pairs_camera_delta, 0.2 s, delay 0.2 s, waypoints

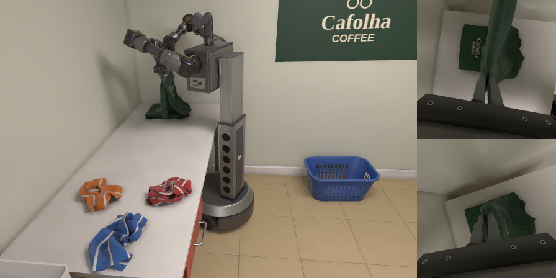R -313 -547 2390, -3 66 75, 98 17 -11, 7. L -349 -450 2205, -2 66 75, 98 16 -12, 7. Base. Camera 1723, -4 -89 -46

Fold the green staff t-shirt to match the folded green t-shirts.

R: position x=+28 y=-32 z=-50 rotation rx=-0.1 ry=+2.7 rz=+0.2 grip=-1 | L: position x=+18 y=-36 z=-41 rotation rx=-0.5 ry=+2.2 rz=+0.2 grip=-1 | base forward=+0 left=+0 turn_left=+0.0
